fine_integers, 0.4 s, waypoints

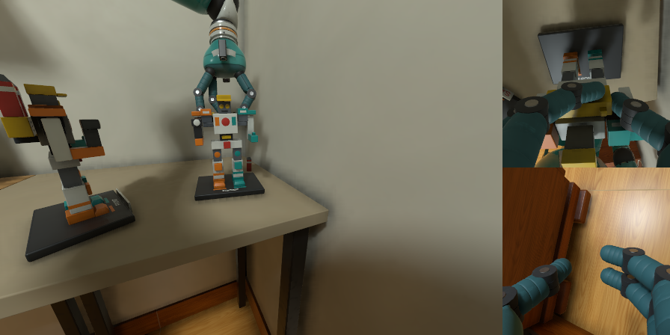R -127 -243 275, -62 -1 -78, 52 74 -42, 25, tips 0 -22 145, 12 21 147, -12 21 147. L 536 183 936, -21 -10 -97, 34 -94 3, 28, tips 0 28 144, 12 7 141, -12 -42 147. Base. Head 16 17. Camera 183 26 937, 92 27 -29, 28 -96 0
-12678,-24271,27511,-8907,-23312,3225,2542,0,-2198,14548,1152,2055,14655,-1151,2055,14655,53607,18294,93641,30103,5193,-3444,2833,0,2836,14402,1152,743,14096,-1151,-4158,14675,0,0,0,2835,2990

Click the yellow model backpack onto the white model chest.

-12714,-24280,27504,-8908,-23310,3226,2569,0,-2145,14586,1152,2056,14696,-1151,2056,14695,53550,18321,94124,30099,5182,-3502,3498,0,3266,14446,1152,361,14190,-1152,-4533,14697,7,-2,-3,2820,2999
